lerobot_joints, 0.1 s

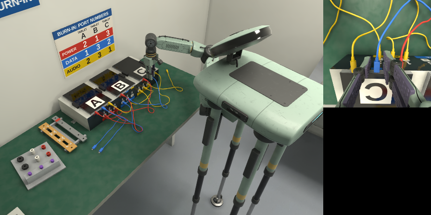R joints 51 104 -76 99 106 -101 38, 720 1 119, 0 1 -100, -21 98 1, 26. Torso joints 593. Base. Camera -386 883 1125, 55 -49 -67, -65 -76 1
{"j1.pos": 51.5, "j2.pos": 104.1, "j3.pos": -76.5, "j4.pos": 98.6, "j5.pos": 106.5, "j6.pos": -100.5, "j7.pos": 38.3, "grip.pos": 22, "t1.pos": 592.9, "forward.pos": 0.0, "left.pos": 0.0, "turn_left.pos": 0.0}

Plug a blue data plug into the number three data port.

{"j1.pos": 51.4, "j2.pos": 104.3, "j3.pos": -76.3, "j4.pos": 98.5, "j5.pos": 106.6, "j6.pos": -100.7, "j7.pos": 38.3, "grip.pos": 22, "t1.pos": 592.9, "forward.pos": 0.1, "left.pos": 0.0, "turn_left.pos": 0.0}
